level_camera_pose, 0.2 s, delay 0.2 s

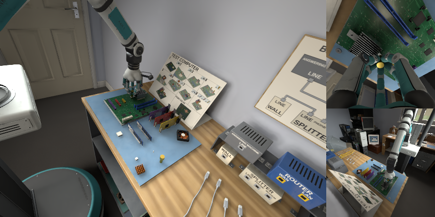R -98 505 748, -1 100 0, -89 -1 -45, 16, tips 0 -16 146, 15 -5 146, 9 13 147, -9 13 147, -16 -5 147. Base. Camera 581, 11 62 77, 99 -17 0
R476626437499600500411499455016t500500500i500500500m500500500r500500500l500500500 B500500500

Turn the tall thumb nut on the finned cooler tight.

R476626437500600500403500526000t500509495i488504493m492489493r508489493l513504492
